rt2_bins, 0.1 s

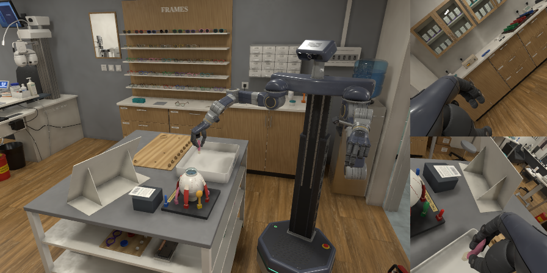R 439 -512 1051, 5 4 -100, 71 -70 1, 8, tips 15 33 124, 23 54 125, 6 59 125, -10 42 57, -22 42 52. L 479 261 1171, 39 2 -92, -92 -10 -39, 39, tips 15 -20 124, 24 -74 125, 6 -73 125, -10 -40 66, -22 -39 59. Base. Camera 1598 344 1688, -76 -53 -38, -57 82 -2

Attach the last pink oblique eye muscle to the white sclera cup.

0 128 129 129 128 128 128 255 128 128 128 128 128 128 128 128 128 128 128 128 128 128 128 127 129 128 128 128 128 152 128 128 128 128 128 128 128 128 128 128 128 128 128 128 128 128 128 128
